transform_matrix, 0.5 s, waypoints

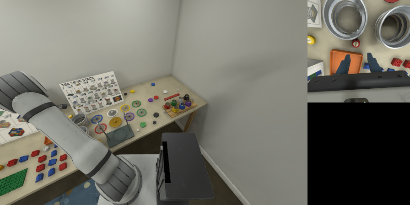R 559 -321 105, -1 1 -100, -70 72 2, 44. Base. Head -90 46. Camera -76 69 738, -1 -70 -72, -100 1 0
matrix: -0.718 -0.696 -0.012 0.559 -0.696 0.718 0.012 -0.321 0.000 0.017 -1.000 0.105; gripper: 0.044
base: 0.000 0.000 0.000
head: -1.579 0.799

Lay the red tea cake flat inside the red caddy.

matrix: -0.697 -0.717 -0.002 0.554 -0.717 0.697 0.002 -0.335 0.000 0.003 -1.000 0.023
head: -1.577 0.799
